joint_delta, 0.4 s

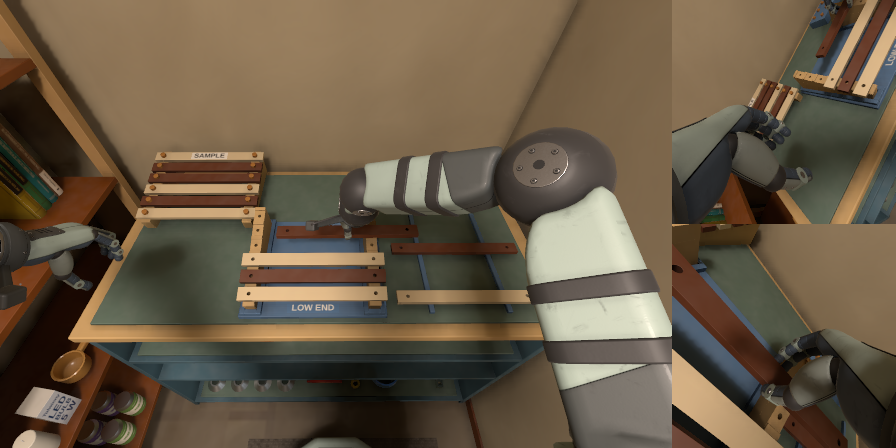R joints 117 1 46 87 45 7 -4, 584 -25 133, -1 -1 -100, 100 1 -1, 25, tips 12 20 104, 20 58 105, 5 58 105, -9 36 47. L joints 170 17 -46 124 -32 -19 -54, 396 380 257, 1 -1 -100, -94 34 -1, 45, tips 13 -11 104, 18 -68 105, 3 -68 106, -11 -68 102. Torso joints 740. Base. Head 0 49. Camera 132 2 671, 66 0 -75, 0 -100 0

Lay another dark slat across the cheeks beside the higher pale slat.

R463380540416560485552485t501514496i499492498m500493498r500500501 L500499502502500502501501t500500500i500500500m500500500r500500500 E500499
